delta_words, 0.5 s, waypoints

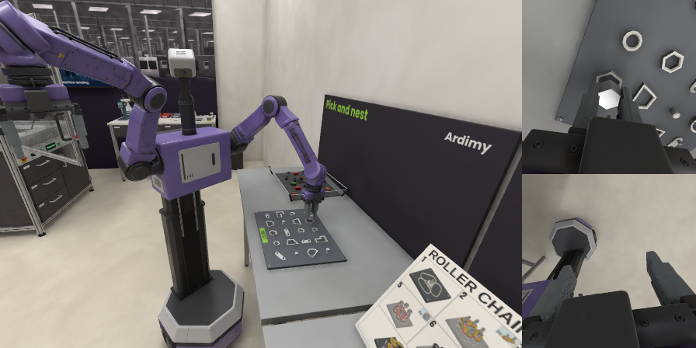R -435 146 479, 0 100 0, -71 0 -70, 94. L 234 581 918, 0 100 0, -92 0 -40, 27. Base. Camera 1515, 1 39 92, 100 -1 0

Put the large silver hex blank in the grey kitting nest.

R right 0 L right 1 down 21 away 1 tipaway 0 close 27 B500500500
